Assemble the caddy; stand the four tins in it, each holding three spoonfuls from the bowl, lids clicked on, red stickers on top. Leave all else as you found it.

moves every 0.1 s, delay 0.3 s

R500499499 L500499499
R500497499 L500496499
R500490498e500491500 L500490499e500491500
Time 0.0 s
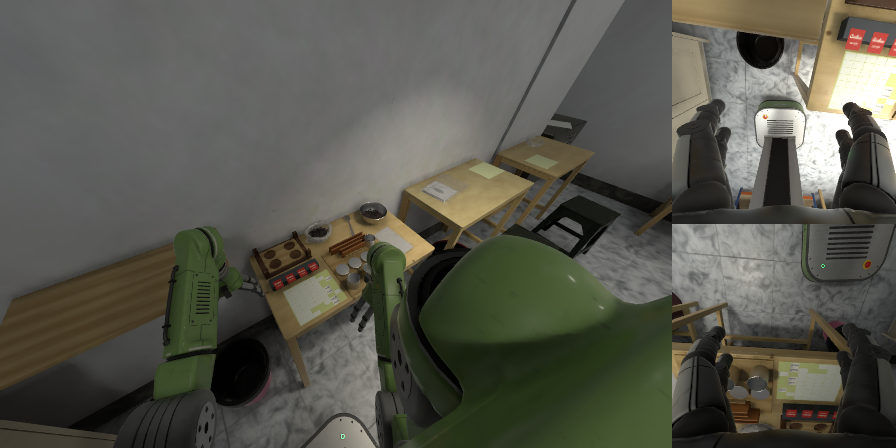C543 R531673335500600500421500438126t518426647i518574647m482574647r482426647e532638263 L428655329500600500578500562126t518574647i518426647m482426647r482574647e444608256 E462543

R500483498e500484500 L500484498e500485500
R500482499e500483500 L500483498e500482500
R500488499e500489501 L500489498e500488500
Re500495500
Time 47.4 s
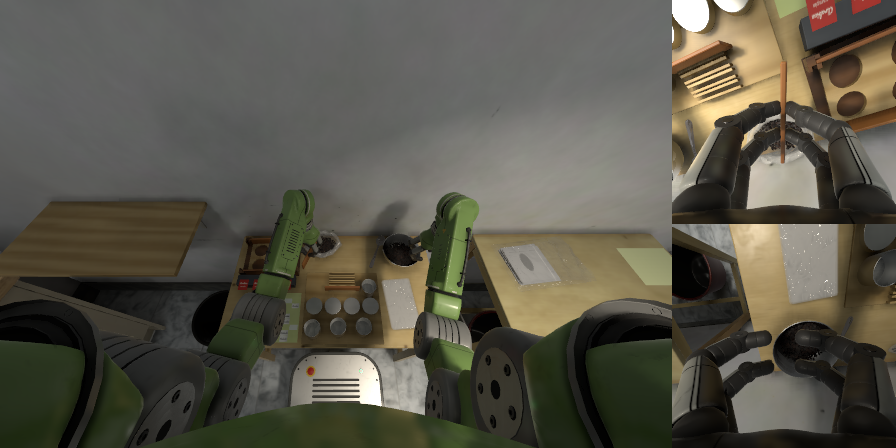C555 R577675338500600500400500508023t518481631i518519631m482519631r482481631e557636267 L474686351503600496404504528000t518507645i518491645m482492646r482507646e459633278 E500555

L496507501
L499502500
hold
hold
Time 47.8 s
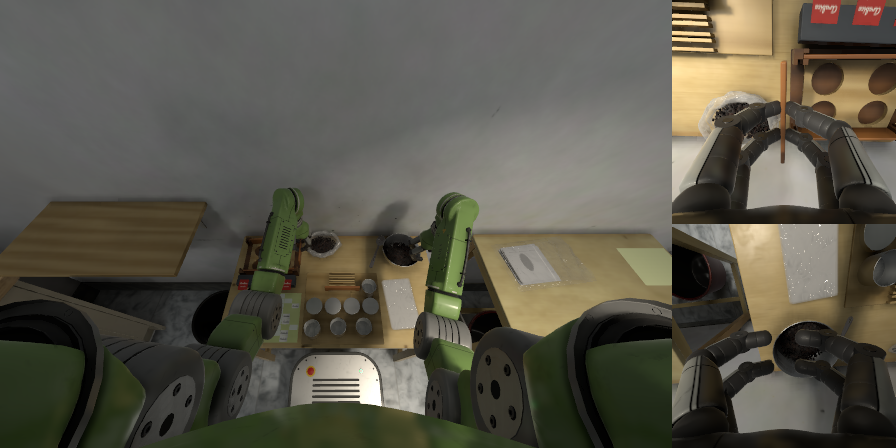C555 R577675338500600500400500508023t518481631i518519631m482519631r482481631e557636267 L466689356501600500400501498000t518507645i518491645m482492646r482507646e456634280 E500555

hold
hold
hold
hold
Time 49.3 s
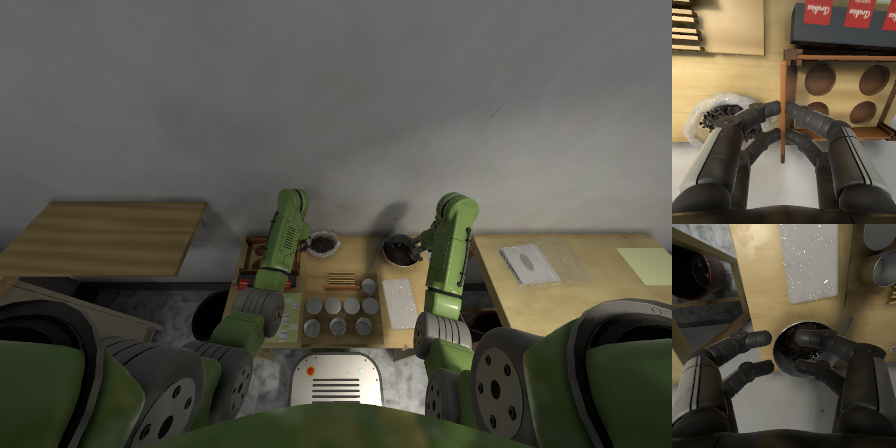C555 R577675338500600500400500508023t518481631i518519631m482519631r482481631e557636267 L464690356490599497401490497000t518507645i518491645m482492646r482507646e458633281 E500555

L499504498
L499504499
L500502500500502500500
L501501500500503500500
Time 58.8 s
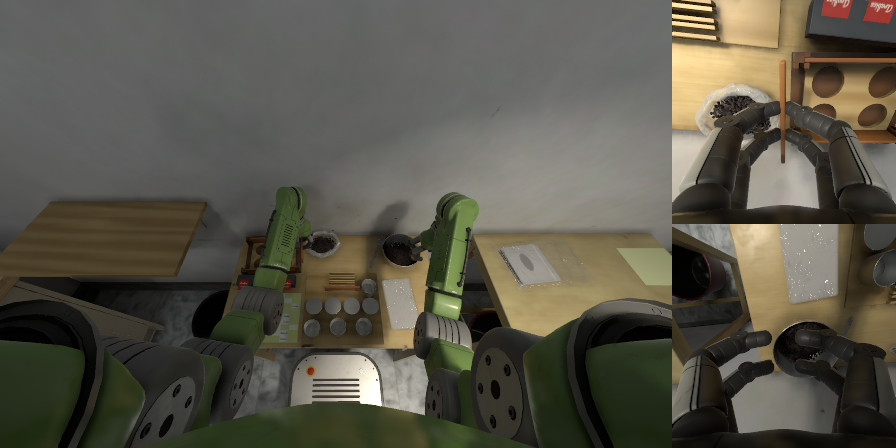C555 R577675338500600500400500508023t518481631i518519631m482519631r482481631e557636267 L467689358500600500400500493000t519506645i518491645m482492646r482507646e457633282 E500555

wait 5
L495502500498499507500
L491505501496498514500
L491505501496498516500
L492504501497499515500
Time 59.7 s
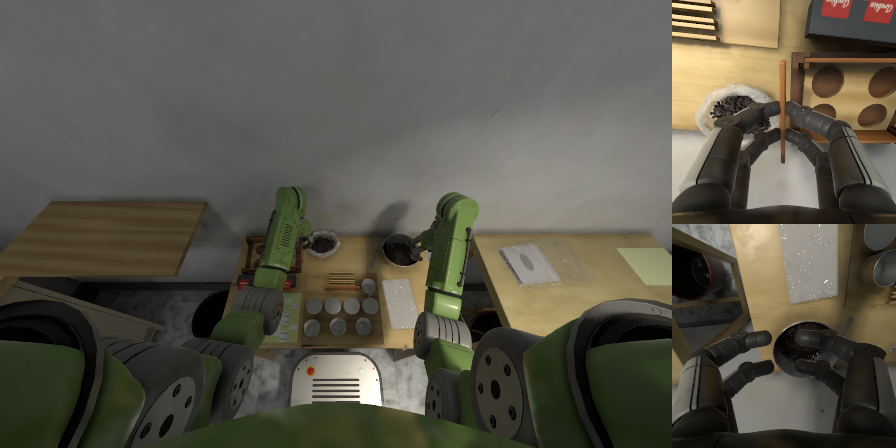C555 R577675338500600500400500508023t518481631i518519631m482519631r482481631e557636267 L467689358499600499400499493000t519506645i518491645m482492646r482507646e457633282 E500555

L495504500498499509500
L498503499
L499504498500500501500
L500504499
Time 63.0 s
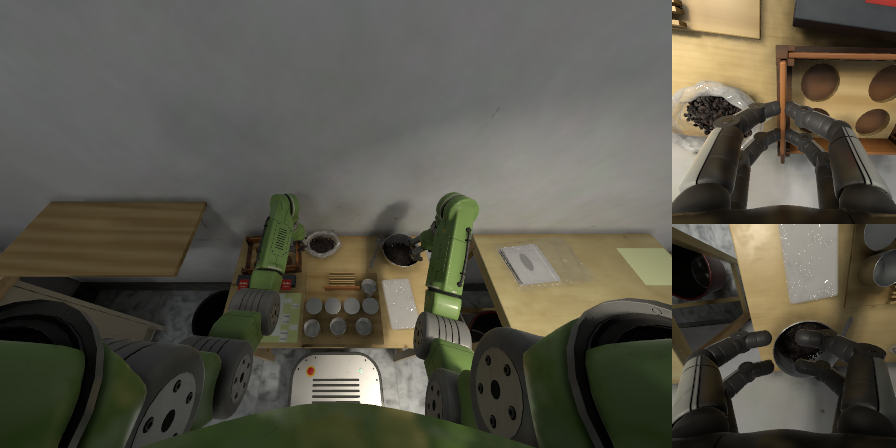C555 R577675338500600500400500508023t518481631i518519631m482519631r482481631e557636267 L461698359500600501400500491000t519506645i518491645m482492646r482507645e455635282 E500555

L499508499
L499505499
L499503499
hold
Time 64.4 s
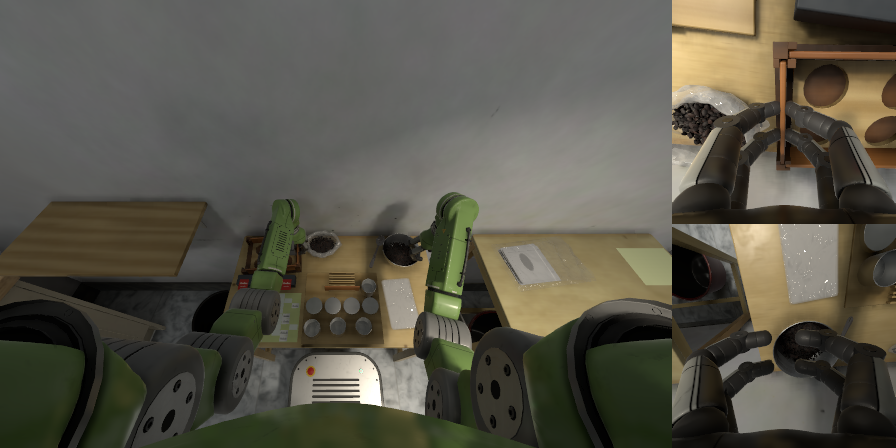C555 R577675338500600500400500508023t518481631i518519631m482519631r482481631e557636268 L461704360500600501400500491001t519507645i518490645m482490647r482508646e455636282 E500555

Lt500506500i500495499m500494499r500507499
Lt500508501i500492501m500493500r500509500
Lt500506501i500494501m500494500
Li500498501m500498500r500504501
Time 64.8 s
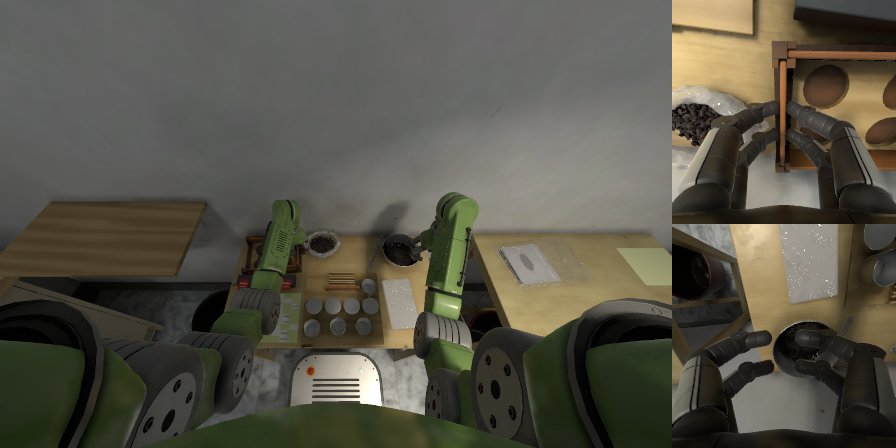C555 R577675338500600499400500508023t518481631i518519631m482519631r482481631e557636267 L461704359500600501400500491006t519510645i518488645m482488647r482510646e455636282 E500555

L500497499t500501501
L500489499
L500479499500501500500t500498500i500502500m500502500r500498500
L504471496499505500500t500497499i500503499m500504499r500496499
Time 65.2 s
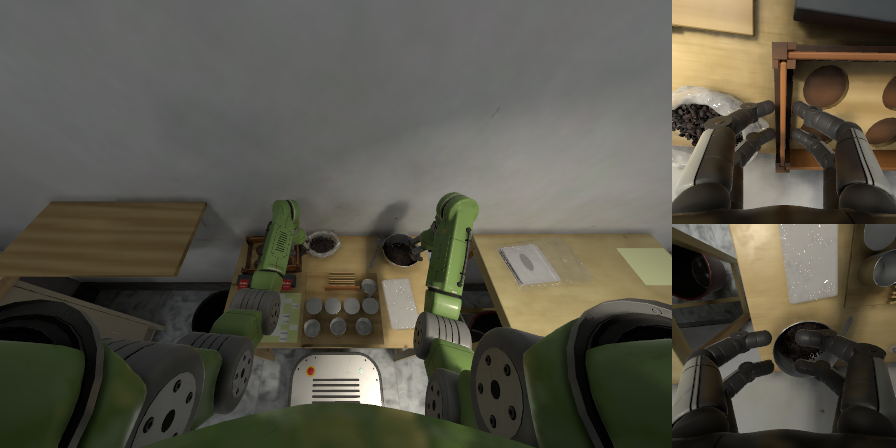C555 R577675338500600500400500508023t518481631i518519631m482519631r482481631e557636267 L461704359500600501400500491018t519516646i518482646m482482646r482518646e455636282 E500555

L510470491499510499500t500489496i500515495m500515494r500484494
L520480481498522498500t499500500i500501500m500501500r500499500
L530491472496534497500t500494498i500509497m500509497r500491497
L538498466495542496500t500504502i500495503m500494503r500506503
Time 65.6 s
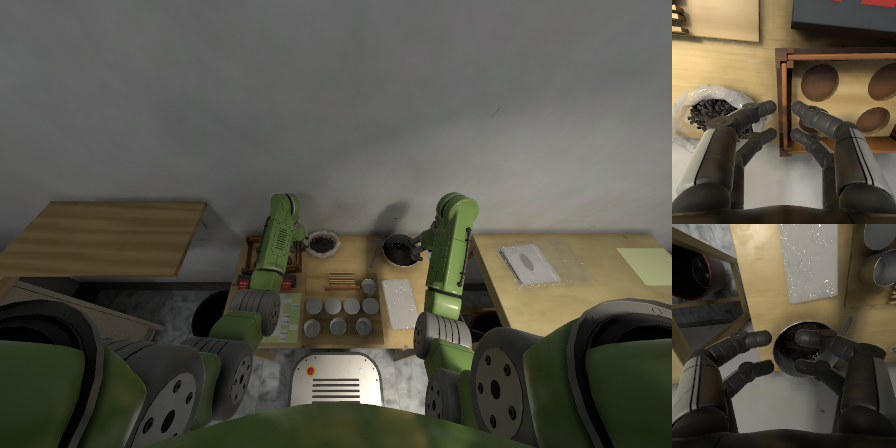C555 R577675338500600500400500508023t518481631i518519631m482519631r482481631e557636267 L462695358500600500400500496014t519514646i518485646m482485646r482515646e455635281 E500555

L541499464495545496500
L542499463495547496500
L543498463495547495500t500502501
L542498464495545495500
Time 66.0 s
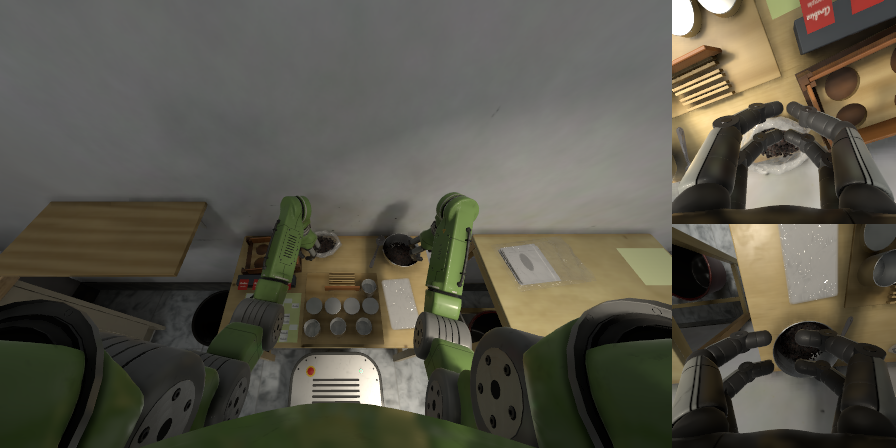C555 R577675338500600500400500508023t518481631i518519631m482519631r482481631e557636268 L478691345504600494415506552008t518512646i518488646m482488645r482512646e458636274 E500555

L538499466495542495500
L533499471496537496500
L527499476497530497500
L519499483498521497500
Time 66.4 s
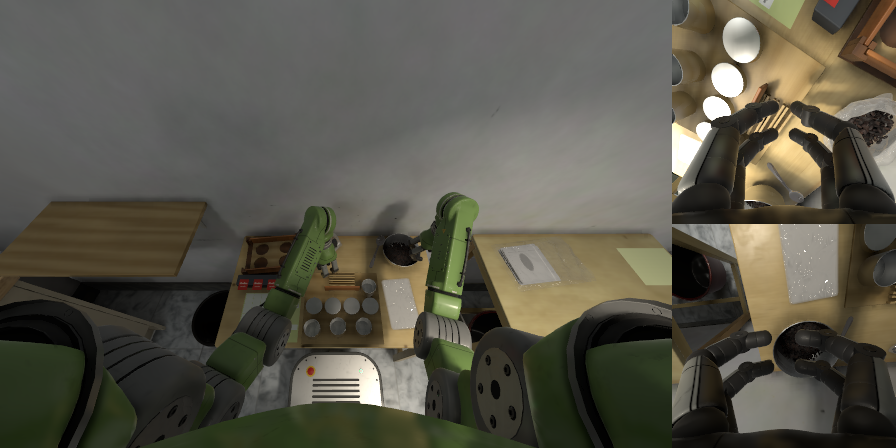C555 R577675338500600500400500508023t518481631i518519631m482519631r482481631e557636268 L493690332503599486458514590012t518514647i518486647m482486646r482514646e462635270 E500555

L512499488498513498500
L505499494499507499500
hold
L499500499
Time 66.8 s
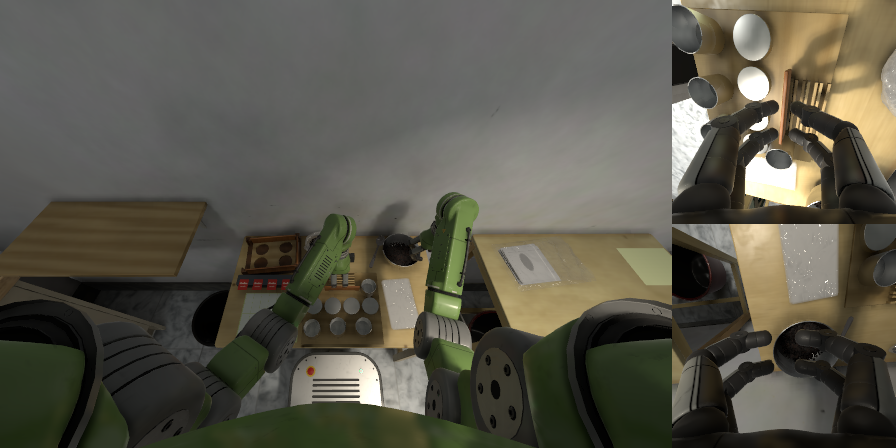C555 R577675338500600500400500508023t518481631i518519631m482519631r482481631e557636268 L504690323500598482496518598012t518514647i518486647m482486646r482514646e465634267 E500555

hold
hold
hold
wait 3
L501507499
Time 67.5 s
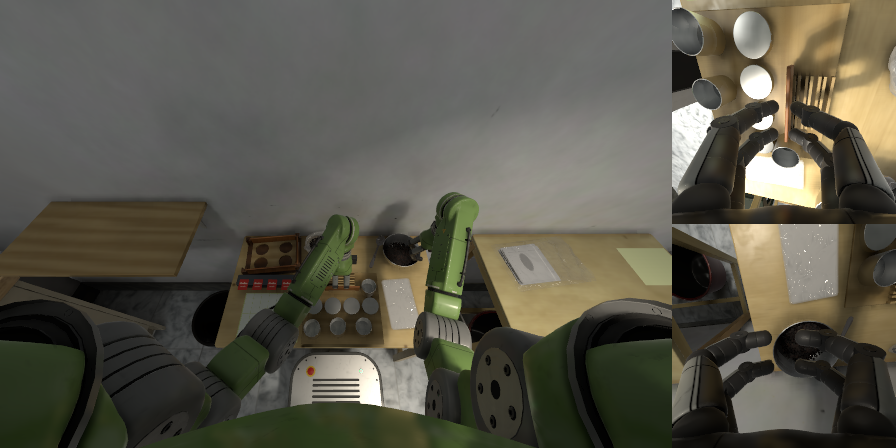C555 R577675338500600500400500508023t518481631i518519631m482519631r482481631e557636268 L505690322500598481500519598012t518514647i518486647m482486646r482514646e466633267 E500555

L503514499
L503516499500501500500
L502515499
L501514499
L500511499
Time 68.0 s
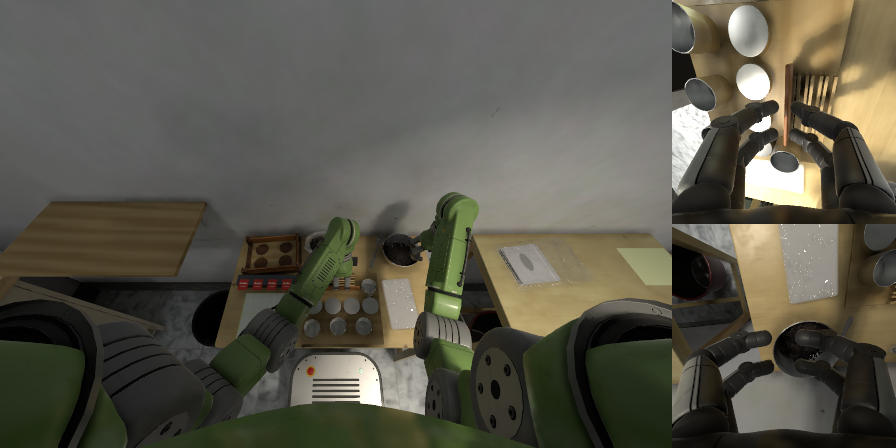C555 R577675338500600500400500508023t518481631i518519631m482519631r482481631e557636268 L506694322500598481501519598012t518514647i518486647m482486646r482514646e466634268 E500555

L499509499
L500507499
L500506500
L499505501
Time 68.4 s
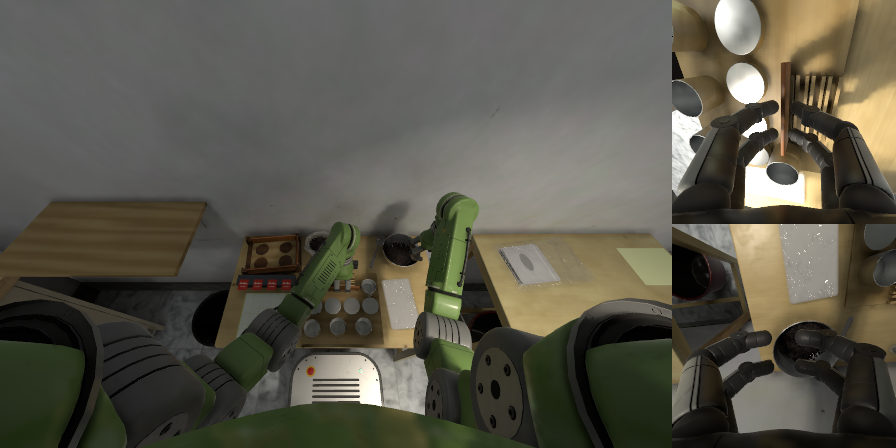C555 R577675338500600500400500508023t518481631i518519631m482519631r482481631e557636268 L506700322499598481501519598012t518514647i518486647m482486646r482514646e466636268 E500555

L499504502
L499503501
hold
Lt500497500i500503500m500502500r500497500
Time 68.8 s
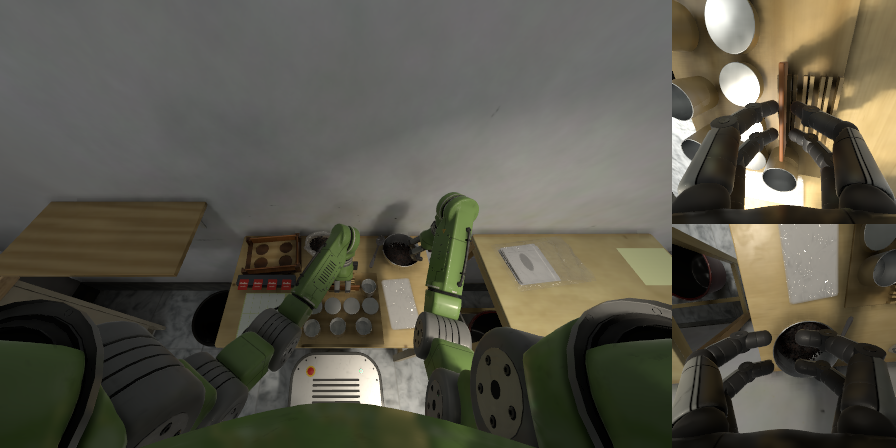C555 R577675338500600500400500508023t518481631i518519631m482519631r482481631e557636268 L506703322499598481501519598012t518514647i518486647m482486646r482514646e466636268 E500555

L499499498t500495500i500505500m500504500r500495500
L499499497t500495500i500505500m500504500
Lt500495500i500503500m500504500r500495500
Lt500495500i500500499m500504500r500495500
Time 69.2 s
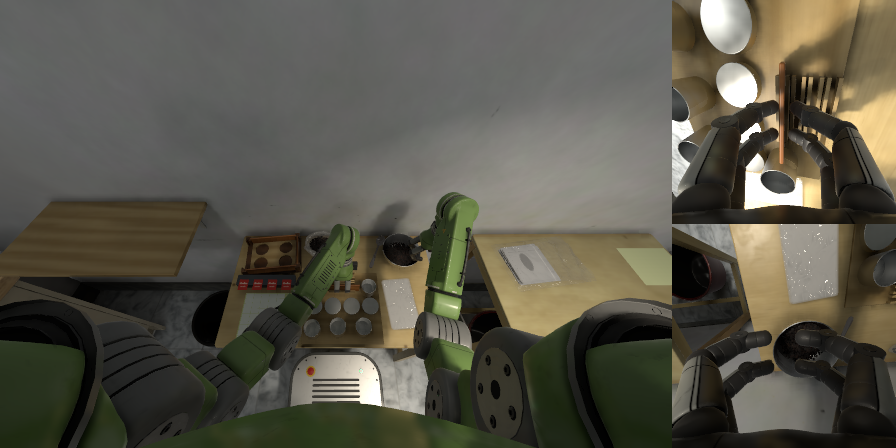C555 R577675338500600500400500508023t518481631i518519631m482519631r482481631e557636268 L506703322499598481501519598009t518513647i518487647m482487646r482513647e467636269 E500555

Lt500500499m500502500r500500499
Lt500492496i500515494m500512495r500489495
Lt500484491i500527487m500524487r500478488
Lt500478487i500533481m500531481r500469481
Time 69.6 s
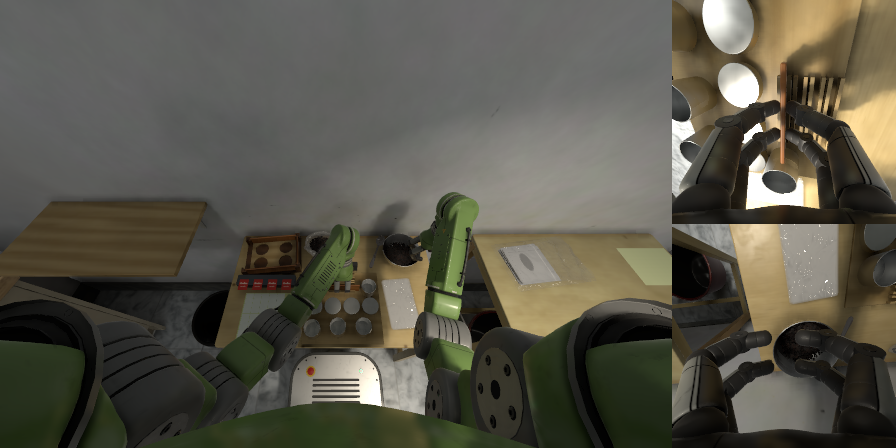C555 R577675338500600500400500508023t518481631i518519631m482519631r482481631e557636268 L506703322499598481501519598004t518508647i518488647m482489647r482509647e466637268 E500555

L500499499m500529482
L500497499i500530482
L500493500
L500489501t500479488
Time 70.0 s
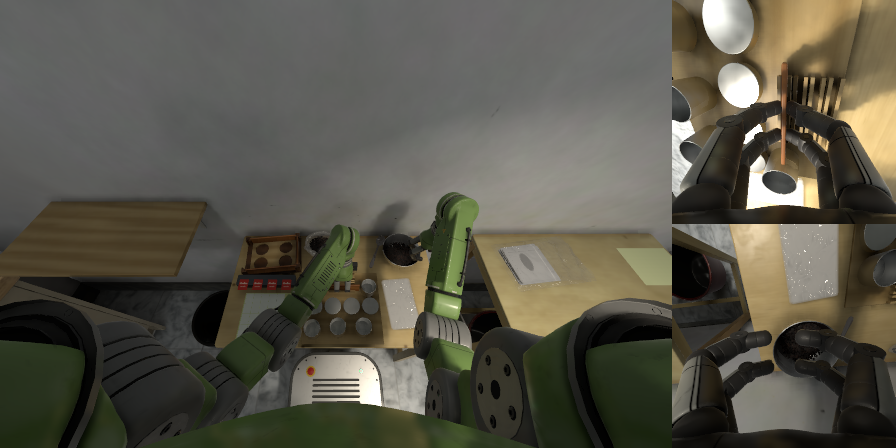C555 R577675338500600500400500508023t518481631i518519631m482519631r482481631e557636268 L506703322499598481501519598000t518507646i518492646m482492646r482508646e466636268 E500555

L499486501
L499480502
L498475503500499500500
L489471508500494500500
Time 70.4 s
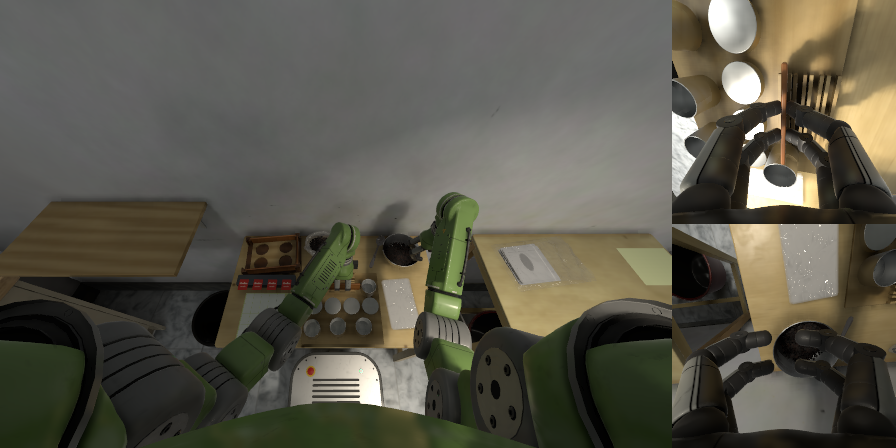C555 R577675338500600500400500508023t518481631i518519631m482519631r482481631e557636268 L506700322500598481501519598000t518507646i518492646m482492646r482508646e467636268 E500555

L477472511500488501500
L462481515501481502500
L449493516502474503500
L442499518503470503500
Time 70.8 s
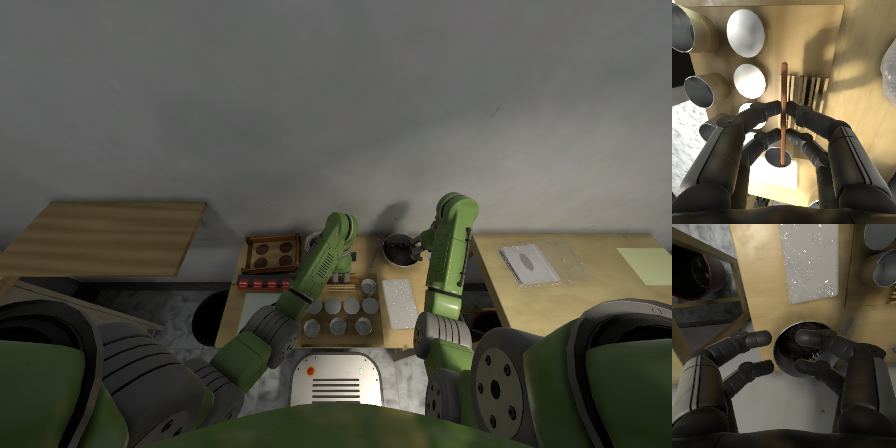C555 R577675338500600500400500508023t518481631i518519631m482519631r482481631e557636268 L503689325501598482495518598000t518507646i518492646m482492646r482508646e466633269 E500555

L441500518503469504500
L442500518502469504500
L442500518502469504500
L442500518503469504500
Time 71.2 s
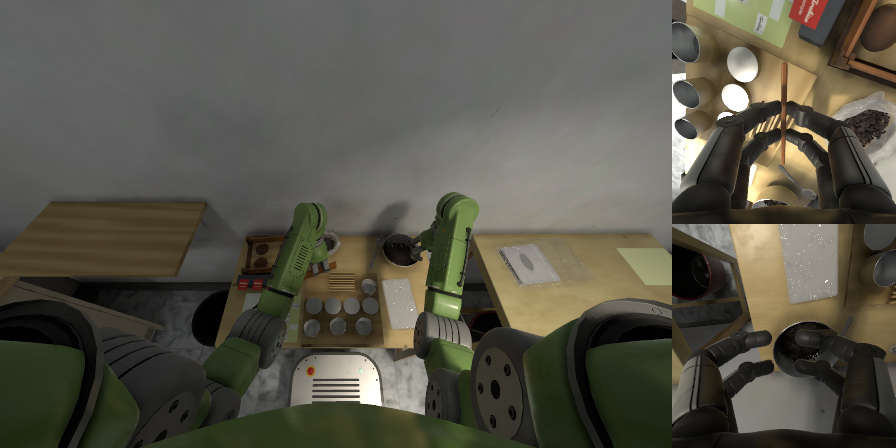C555 R577675338500600500400500508023t518481631i518519631m482519631r482481631e557636268 L483686333504599486458515590000t518507646i518492646m482492646r482508646e460633268 E500555

L442499519503469504500
L442500519503469504500
L441500519503469504500
L442500518503469504500
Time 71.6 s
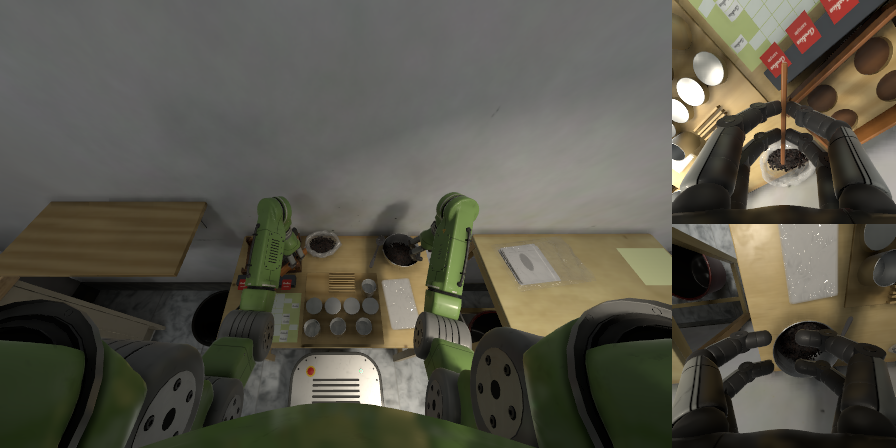C555 R577675338500600500400500508023t518481631i518519631m482519631r482481631e557636268 L458686341505599491422510562000t518507646i518492646m482492646r482508646e453635269 E500555

L443499518503469504500
L448499517503472504500
L455500514503476503500
L470505509502483502500
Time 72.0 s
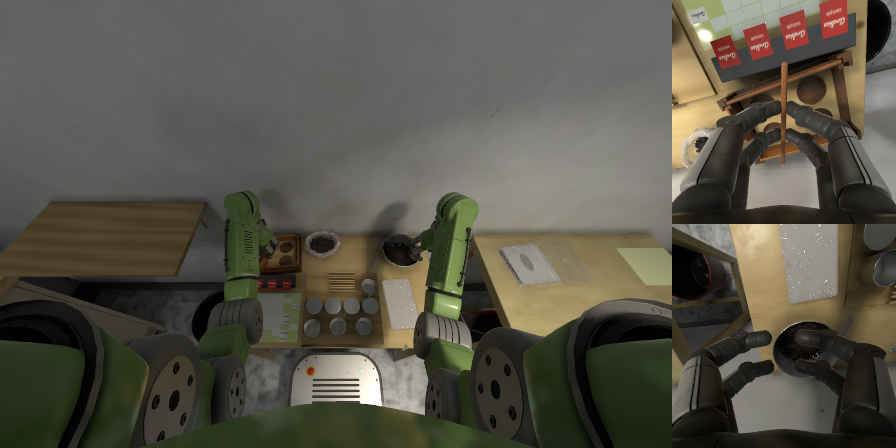C555 R577675338500600500400500508023t518481631i518519631m482519631r482481631e557636267 L434686349503600496403504522000t518507646i518492646m482492646r482508646e446634275 E500555

L484509505501491502500
L495507501
L499501500501499501500
hold
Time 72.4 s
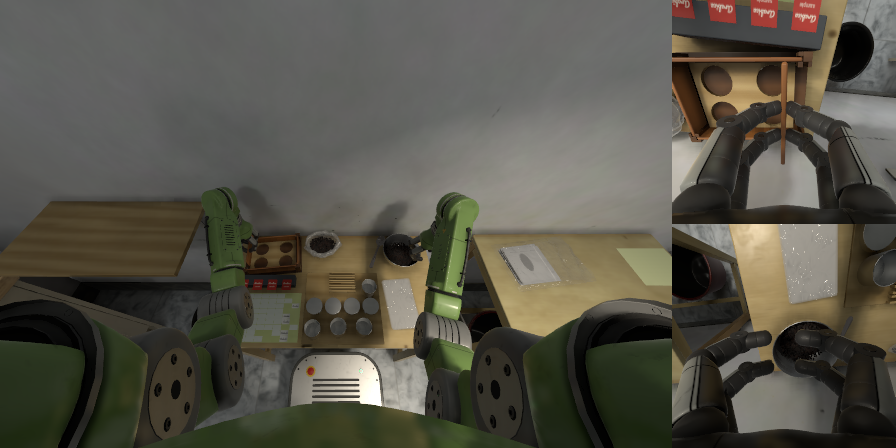C555 R577675338500600500400500508023t518481631i518519631m482519631r482481631e557636267 L418688354501600499400501492000t518507646i518492646m482492646r482508646e440633281 E500555

hold
hold
hold
hold
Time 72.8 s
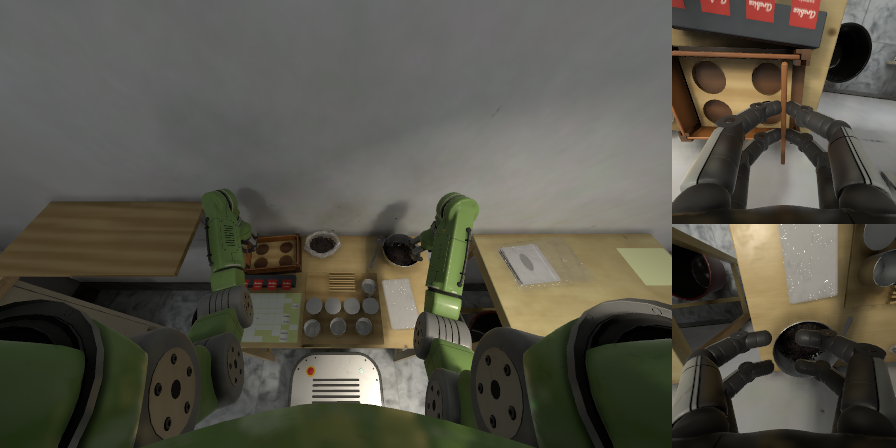C555 R577675338500600500400500508023t518481631i518519631m482519631r482481631e557636267 L417689355500600500401500490000t518507646i518492646m482492646r482508646e440633281 E500555

L501500499
Lm500529481
hold
hold
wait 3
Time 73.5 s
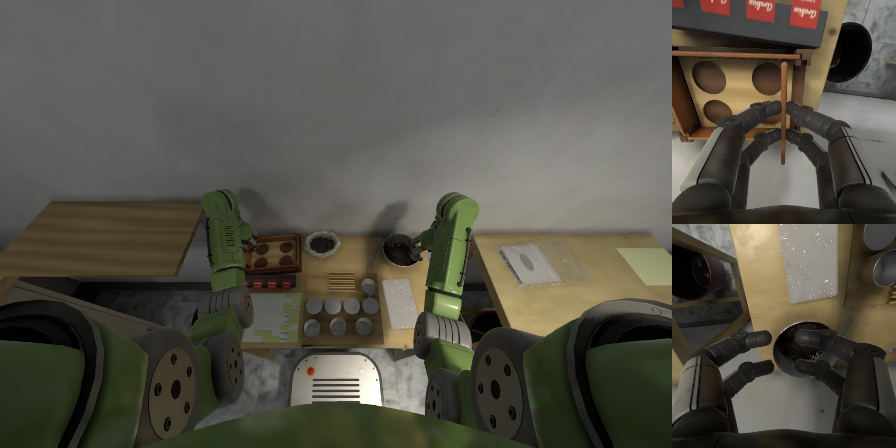C555 R577675338500600500400500508023t518481631i518519631m482519631r482481631e557636267 L417689355500600500401500490000t518507646i518492646m482492645r482508646e440633281 E500555

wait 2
L496501499498500507500t500476485i500534478m500534477r500466477
L492504498496500514500t500471481i500540471m500539470r500460470
L492505498495500516500t500470480i500541470m500540469r500459469
L493504498495500515500
L496504498497500509500
L498504498
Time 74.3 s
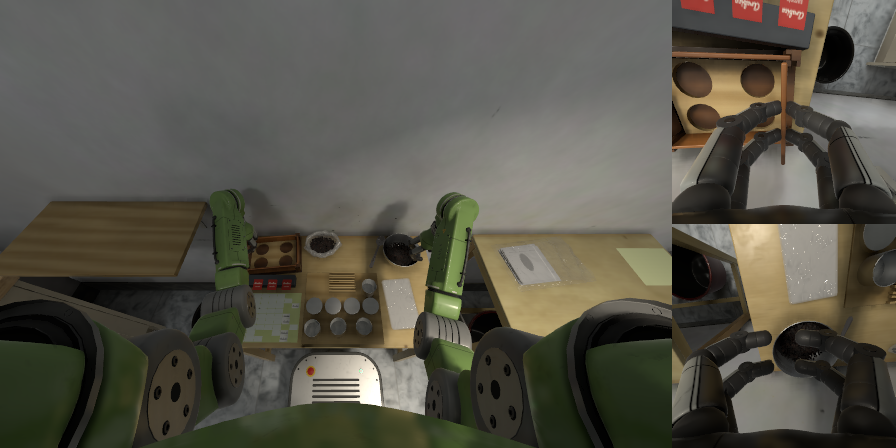C555 R577675338500600500400500508023t518481631i518519631m482519631r482481631e557636267 L414691354485599495402484490000t518507646i518492646m482492645r482507646e442633283 E500555

L499504498
L500504499
L501502500500502500500
L502501501500503501500
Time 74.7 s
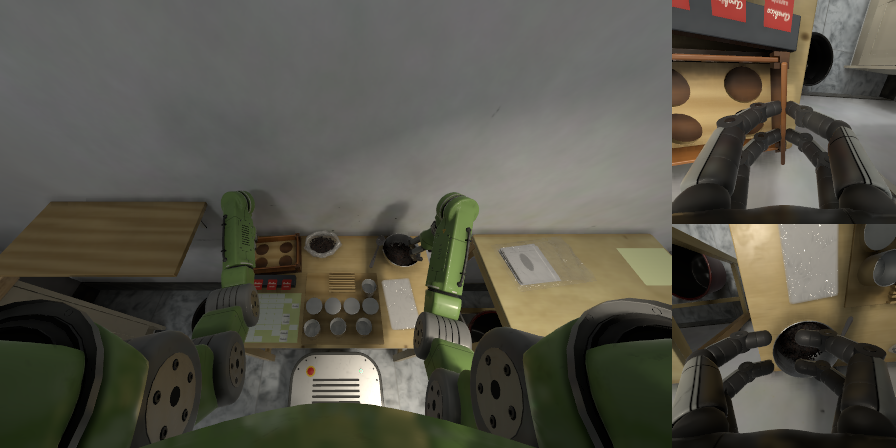C555 R577675338500600500400500508023t518481631i518519631m482519631r482481631e557636267 L412693354477597492403476491000t518507646i518492646m482492645r482507646e443634283 E500555

L502501501500503500500
L502500501500503500500
L501500501
L500500501501500500500
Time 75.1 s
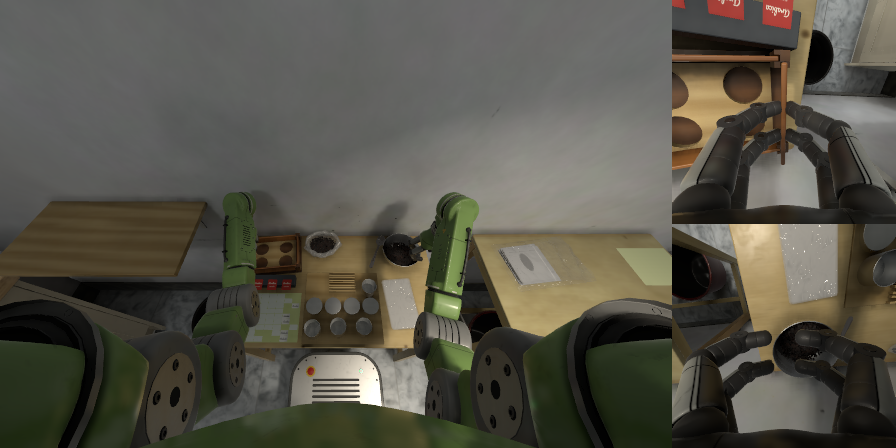C555 R577675338500600500400500508023t518481631i518519631m482519631r482481631e557636267 L413694354476597493403476494000t518507646i518492646m482492645r482507646e443634283 E500555

L500501500502499500500
L501501498504500500500
L501501498503499500500
L501500499502498500500
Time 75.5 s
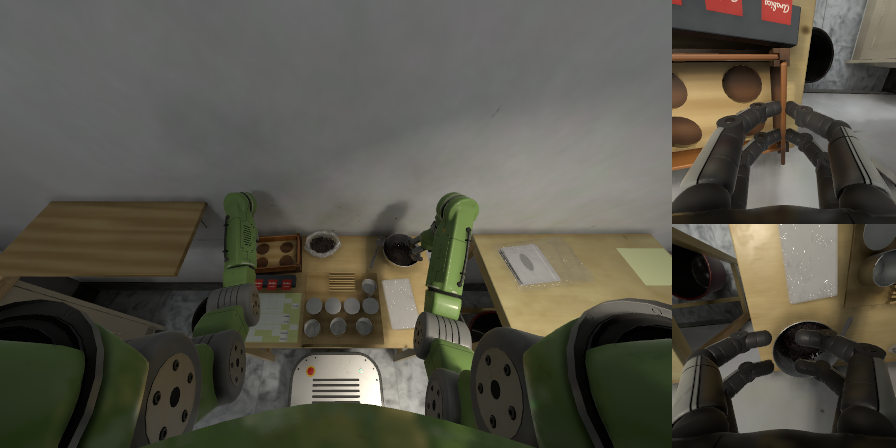C555 R577675338500600500400500508023t518481631i518519631m482519631r482481631e557636267 L413694355476597494403476495000t518507646i518492646m482492645r482507645e443634283 E500555

L502500499501497499500
L501500499501497497500
L497501498501499492500
L493502498502500486500m500541468
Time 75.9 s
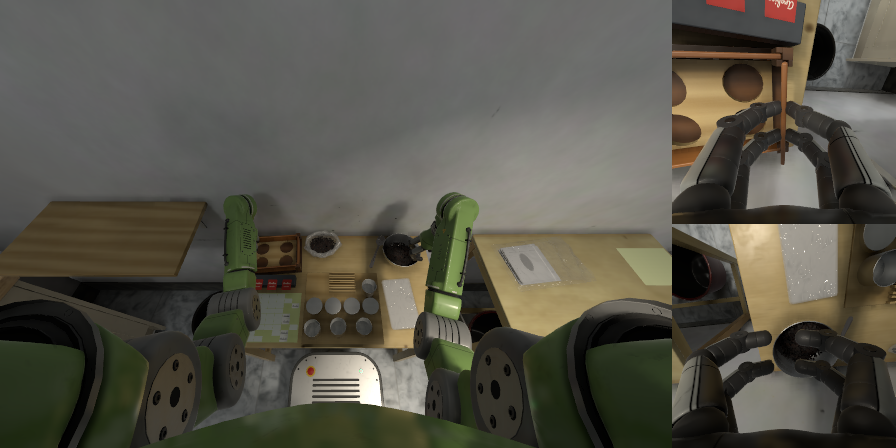C555 R577675338500600500400500508023t518481631i518519631m482519631r482481631e557636268 L413695355476597497403476492000t518507646i518492646m482492645r482507645e444635281 E500555

L492503498503500484500
L492503498503500486500
L495502498502500492500
hold
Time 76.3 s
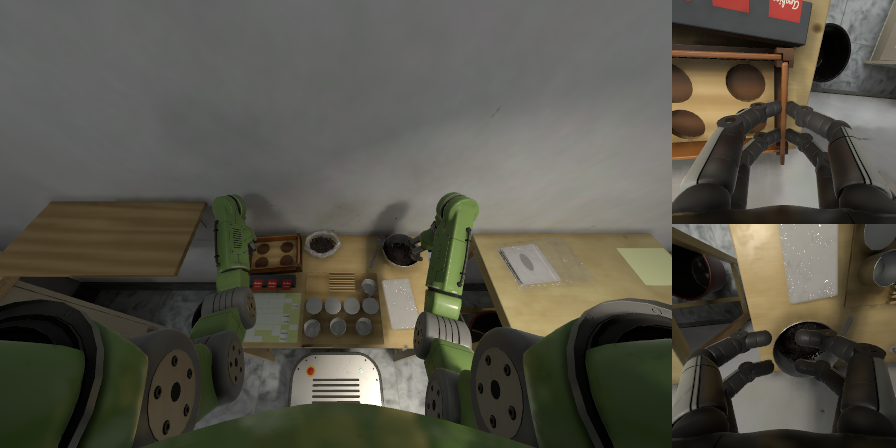C555 R577675338500600500400500508023t518481631i518519631m482519631r482481631e557636267 L412696355493600499401493490000t518507646i518492646m482492645r482507645e439634282 E500555

L500500499500500500500
hold
hold
hold
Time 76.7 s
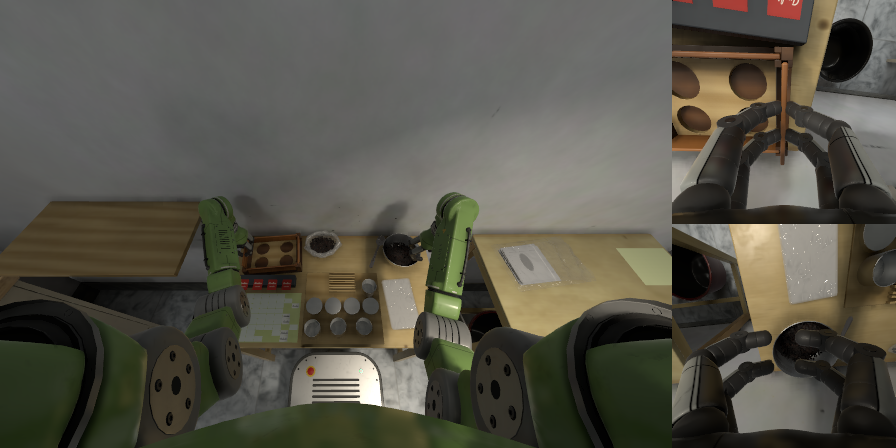C555 R577675338500600500400500508023t518481631i518519631m482519631r482481631e557636267 L411697354500600501400500490000t518507646i518492646m482492645r482507645e437634282 E500555

hold
L500504499
L500509500
L500512500
L500511500
L500510499
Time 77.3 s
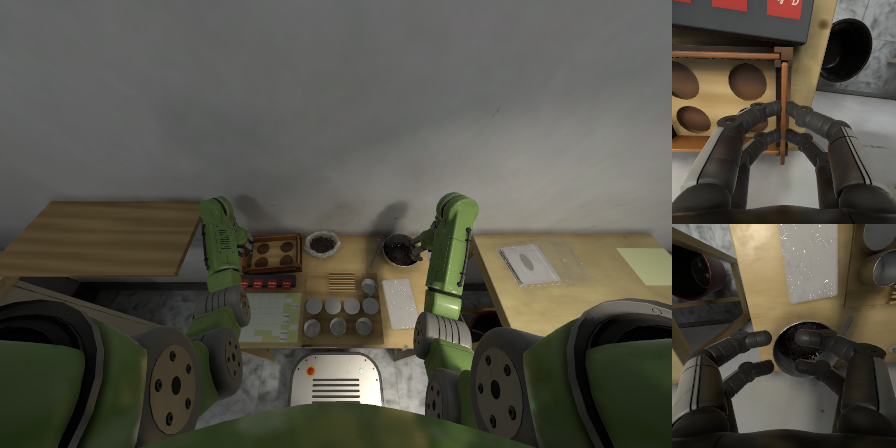C555 R577675338500600500400500508023t518481631i518519631m482519631r482481631e557636267 L411698354500600500400500491000t518507646i518492646m482492645r482507645e437634282 E500555

L500508499
L500505499
L500503499
hold
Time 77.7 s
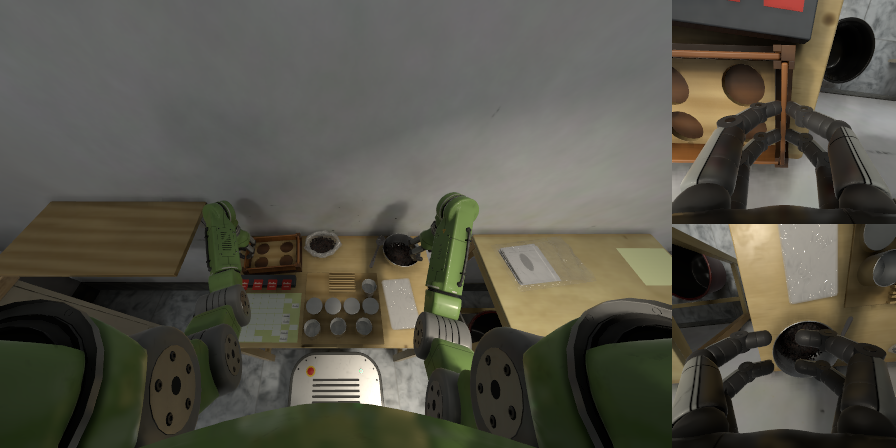C555 R577675338500600500400500508023t518481631i518519631m482519631r482481631e557636267 L411702355500600500400500490000t518507646i518492646m482492645r482507645e437635282 E500555

hold
hold
hold
hold
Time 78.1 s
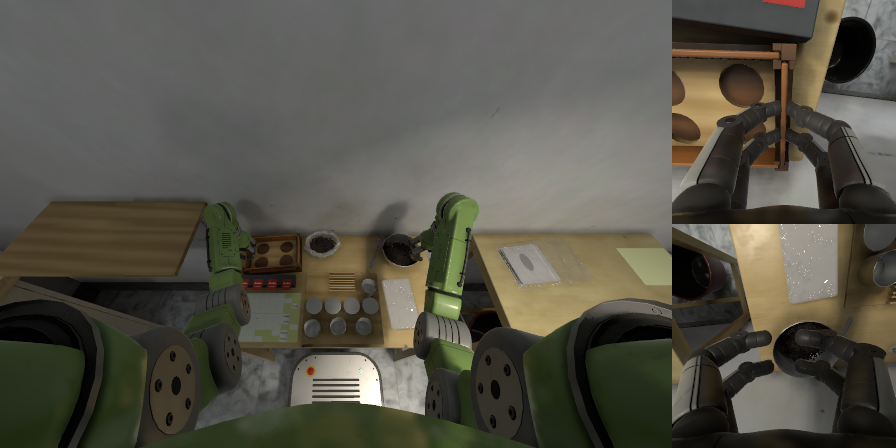C555 R577675338500600500400500508023t518481631i518519631m482519631r482481631e557636268 L411704355500600500400500490000t518507646i518492646m482492645r482507645e437635283 E500555

R492502502500505500500 L500502498500500500500t500481490i500527485m500528483r500473484
R483506504499510500500 L500501498t500497498i500505498m500505498r500495498
R473509507498515501500 L500492498t500501500i500499500m500499500r500501500
R466511509498519501500 L500481499t500501500i500499500m500499500r500501500
R462513510497522502500 L499467502500501500500t500501500i500499500m500499500r500501500
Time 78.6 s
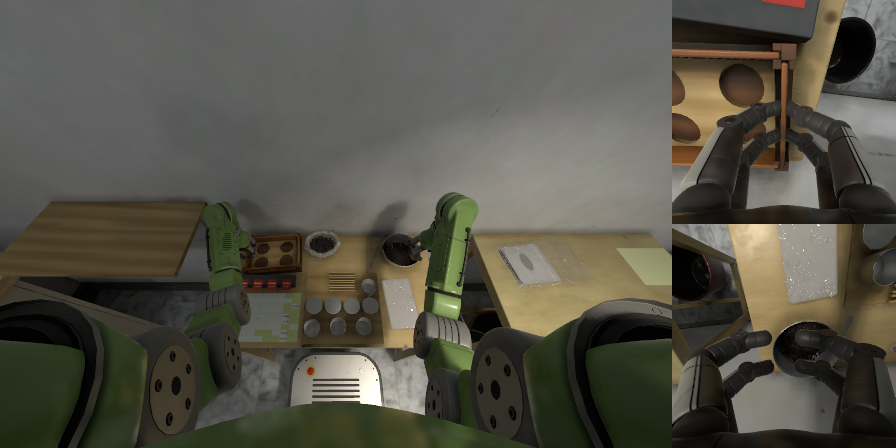C555 R576676339500600500401500511023t518481631i518519631m482519631r482481631e557636268 L411703355500600500400500490000t518507646i518492646m482492645r482507646e437634283 E500555

R462513510497524502500 L499460504500502500500t500502499i500499499m500499499r500501499
R462513510498524502500 L499458510500504500500t500507500i500494500m500494500r500507500
R461514510498523502500 L498461515500506500500t500507500i500493500m500493500r500507500
R463518509498521502500 L498468514500506500500i500495501m500495501
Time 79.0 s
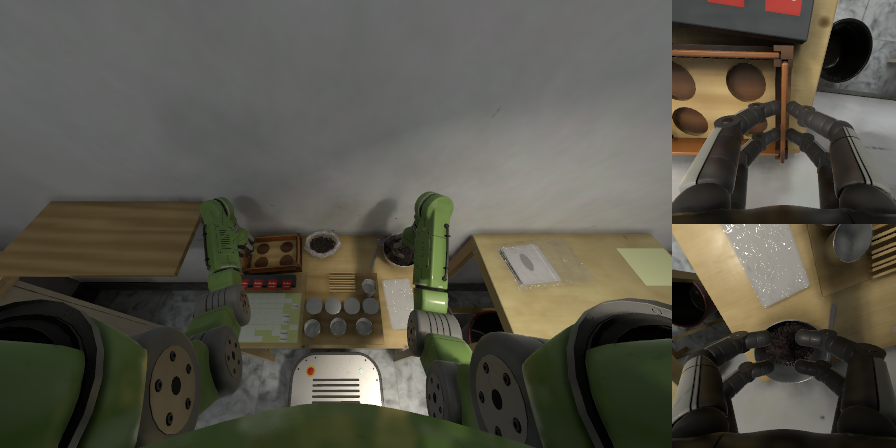C555 R563681342498600496407500537023t518481631i518519631m482519631r482481631e554638271 L411696355500600500400500491004t518510646i518489647m482489646r482510646e438634282 E500555

R466523508498518502500 L499478510499505499500e496483513
R473529505499512502500 L499488505i500499500e497487508
R481533502500506501500 L500495501500501500500
R489530499
